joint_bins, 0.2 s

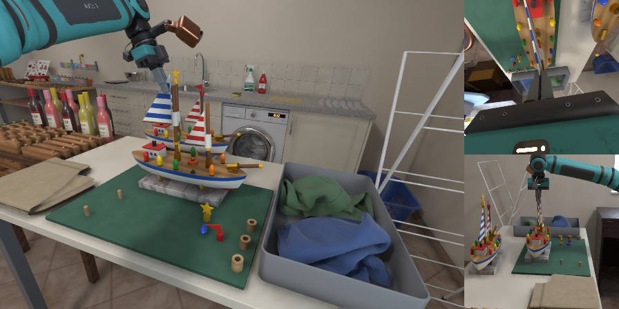R joints -15 22 56 -26 102 88, 844 108 349, 8 -42 -91, 98 19 0, 2. Base. Camera 276 -338 443, 86 33 -40, 38 -92 5

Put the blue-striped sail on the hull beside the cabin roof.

128 129 138 129 125 147 0 128 128 128
